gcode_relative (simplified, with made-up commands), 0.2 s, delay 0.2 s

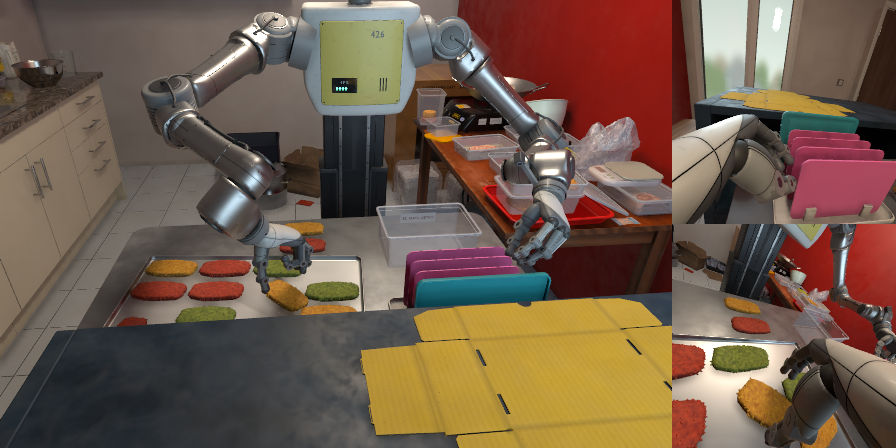R 626 -205 58, -1 2 -100, -65 76 3, 76, tips 11 5 134, 25 97 135, 7 97 135, -11 43 72. L 665 253 118, 28 -68 -68, -96 -21 -19, 15, tips 16 -35 134, 26 -66 135, 6 -66 136, -11 -43 71. Base. Camera 1420 -133 614, -87 4 -48, 5 100 -1

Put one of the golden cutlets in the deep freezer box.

T1 G91 G1 X0.3 Y-0.2 Z-5.2 A0.0 B0.0 C0.0 S75.3
T1 M100 (index) 0.1 -2.3 0.1
T1 M100 (middle) 0.0 -2.1 0.0
